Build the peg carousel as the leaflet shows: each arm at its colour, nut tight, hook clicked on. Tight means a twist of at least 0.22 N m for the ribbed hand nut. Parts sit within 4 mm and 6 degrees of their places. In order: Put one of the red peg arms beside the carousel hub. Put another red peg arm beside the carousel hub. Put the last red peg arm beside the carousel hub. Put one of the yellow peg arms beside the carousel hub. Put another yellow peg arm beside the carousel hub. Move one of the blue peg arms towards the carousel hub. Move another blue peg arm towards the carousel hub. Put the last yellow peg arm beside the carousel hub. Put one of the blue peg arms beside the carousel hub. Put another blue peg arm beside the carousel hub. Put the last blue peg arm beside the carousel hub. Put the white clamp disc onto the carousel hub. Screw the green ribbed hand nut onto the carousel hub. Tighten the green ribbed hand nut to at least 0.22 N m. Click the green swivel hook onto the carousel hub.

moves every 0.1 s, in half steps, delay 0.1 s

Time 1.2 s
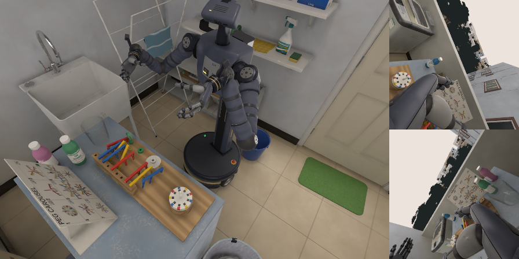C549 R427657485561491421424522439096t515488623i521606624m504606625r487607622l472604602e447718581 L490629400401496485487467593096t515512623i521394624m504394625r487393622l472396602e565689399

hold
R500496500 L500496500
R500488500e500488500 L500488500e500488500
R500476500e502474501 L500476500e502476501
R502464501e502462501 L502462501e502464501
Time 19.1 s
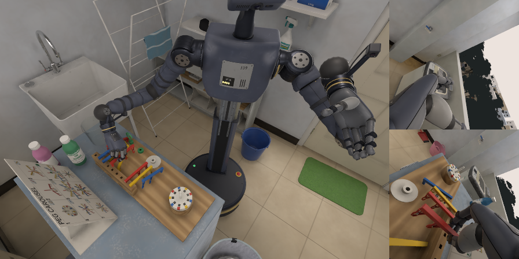C549 R419711389478594475577501436007t515535624i524557625m506557625r491540560l479540555e450684476 L587586327432496427432467565096t515512623i521394624m504394625r487393622l472396602e646646372

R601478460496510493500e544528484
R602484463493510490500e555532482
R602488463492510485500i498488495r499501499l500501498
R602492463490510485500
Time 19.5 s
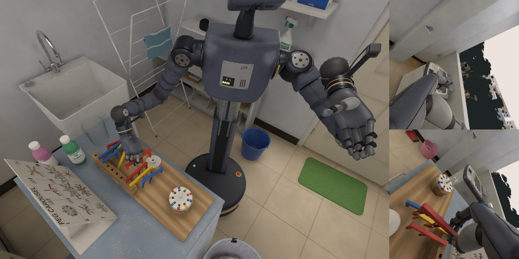C549 R440706380480595475571497430007t515536624i523557626m506557625r491541557l479541553e459690473 L587586326432496427432466565096t515512623i521394624m504394625r487393622l472396602e646646372

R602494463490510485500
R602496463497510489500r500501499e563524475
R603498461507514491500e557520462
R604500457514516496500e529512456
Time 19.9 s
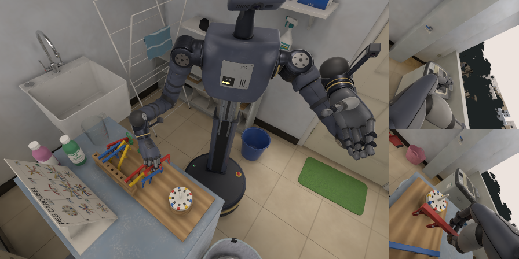C549 R463705372488595472565486425007t515536624i524557625m506557625r490542556l478541551e471695469 L587586327432496427432467565096t515512623i521394624m504394625r487393622l472396602e646646372

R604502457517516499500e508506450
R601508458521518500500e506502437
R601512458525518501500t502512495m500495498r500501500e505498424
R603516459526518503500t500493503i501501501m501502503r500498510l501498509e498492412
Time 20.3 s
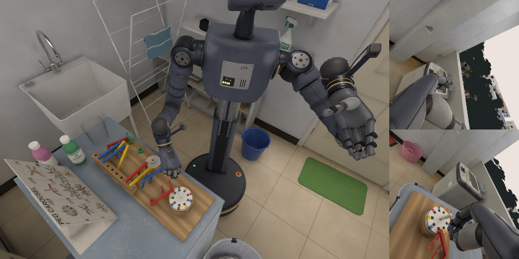C549 R485706363487598486554495416000t515545621i523552624m506551622r490542556l478541551e476697458 L587586326432496427432466565096t515512623i521394624m504394625r487393622l472396602e646646372

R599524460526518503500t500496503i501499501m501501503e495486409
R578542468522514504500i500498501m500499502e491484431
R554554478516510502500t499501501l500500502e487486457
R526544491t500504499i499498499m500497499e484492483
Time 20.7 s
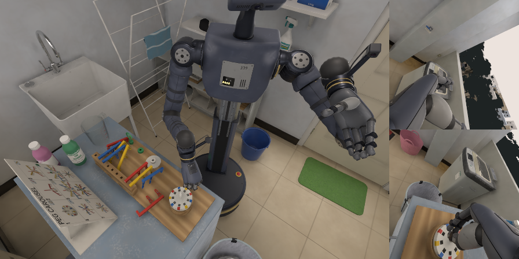C549 R505712356483598506543513411000t515541624i524552625m506552625r490540566l479539559e475694440 L588587326432496427432466565096t515512623i521394624m504394625r487393622l472396602e646646372

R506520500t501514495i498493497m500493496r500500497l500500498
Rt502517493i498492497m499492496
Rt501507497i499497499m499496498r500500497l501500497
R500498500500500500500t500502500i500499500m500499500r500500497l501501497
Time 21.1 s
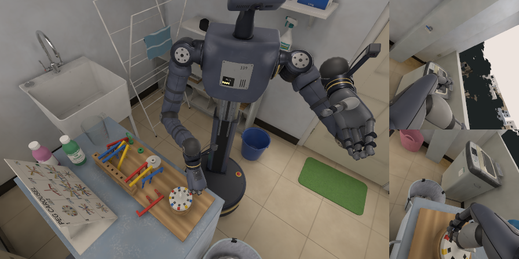C549 R508717355483598510541516410000t515544623i523551625m506550625r490540563l479539558e473693438 L587586327432496427432467565096t515512623i521394624m504394625r487393622l472396602e646646372

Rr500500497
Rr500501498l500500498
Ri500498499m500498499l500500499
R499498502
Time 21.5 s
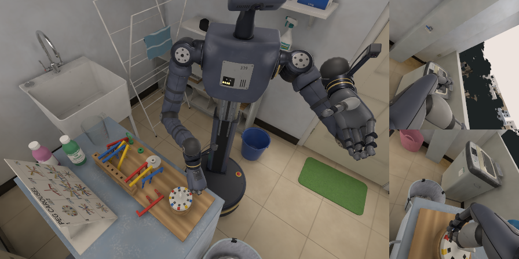C549 R508717355483598510541516410000t515542624i524552625m507551625r490541560l479540555e473693438 L587587326432496427432466565096t515512623i521394624m504394625r487393622l472396602e646646372

R499478502t500500499i500501500m500501499r500500501l500500501
R498458499498504499500t500492500i501508501m500508500r500500502l500500502
R488456497493514496500t500487500i500512500m500513500
R480466496488526492500t500488501i500511500m500512501r500500502l500500502
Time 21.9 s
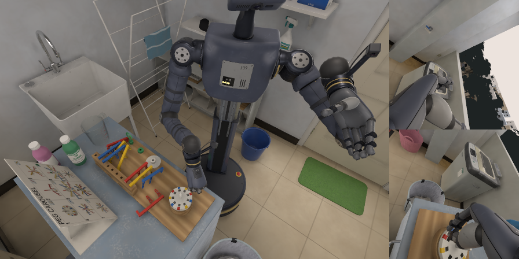C549 R508713355484598509540515410000t515541624i524554626m507553625r490541561l479540556e473693436 L587586327432496427432467565096t515512623i521394624m504394625r487393622l472396602e646646372

R476478497484530489500r500500502
R475486499482532489500t500497500r500500502l500500502
R475492499482532491500r500500502
R478494498484532491500r500500502
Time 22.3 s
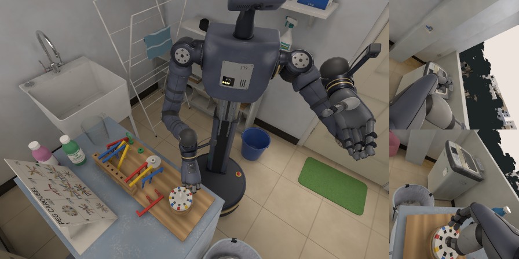C549 R503707354493600500518501402021t515529625i524565626m507565626r490541564l478540558e475695444 L587586327432496427432467565096t515512623i521394624m504394625r487393622l472396602e646646372

R478496498484532491500l500499501e503506532
R478496498484532491500r500499501e489502530
R476498497484532491500e498502529
R478498498484532491500e515506529
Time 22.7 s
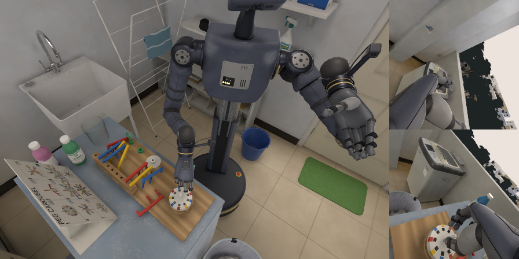C549 R499706353498599490497490401021t515529624i524565626m507565626r490540566l478539559e474696449 L587587326432496427432466565096t515512623i521394624m504394625r487393622l472396602e646646372

R478500498485532494500e514506525
R478500496485534494500e503502520
R478500496486534492500e508502517
R478502496488534492500e511502513
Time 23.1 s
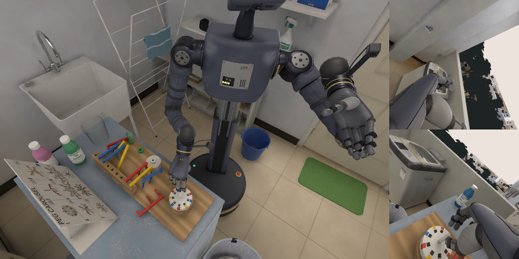C549 R494706351500597478469479407021t515529624i524565626m507565626r490540566l478539559e477697455 L587586327432496427432466565096t515512623i521394624m504394625r487393622l472396602e646646372

R478502498490534493500e507502506
R478502498490534493500e500500500
R476504495490534491500e497500495
R476502495492534491500e498500491
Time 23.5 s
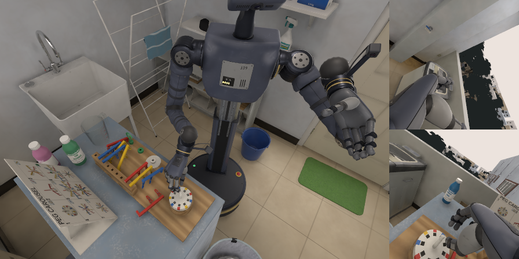C549 R489706351499596471448475418021t515529624i524565626m507565626r490540566l478539559e478697456 L587586327432496427432467565096t515512623i521394624m504394625r487393622l472396602e646646372

R476502495494536492500e498498485
R476504495495536490500e499498481
R476504495495536490500e498498477
R477504493496536491500e498498472
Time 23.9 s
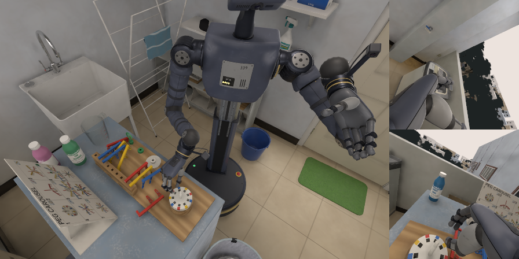C549 R484707349498594466427475436021t515529624i524565626m507565626r490540566l478539559e477697453 L587586326432496427432467565096t515512623i521394624m504394625r487393622l472396602e646646372

R477506493499534489500e497496468
R477506493501534490500e495494465
R474506495501536490500e495494465
R474506495501536488500e507496467
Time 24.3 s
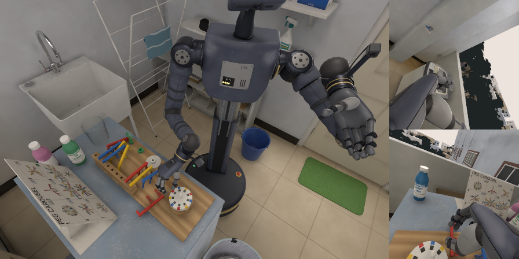C549 R479708348496594465411480458021t515529624i524565626m507565626r490540566l478539559e476696447 L587586327432496427432467565096t515512623i521394624m504394625r487393622l472396602e646646372

R475506493501534488500
R475506493503534488500
R475508493504536487500
R475508493504536487500
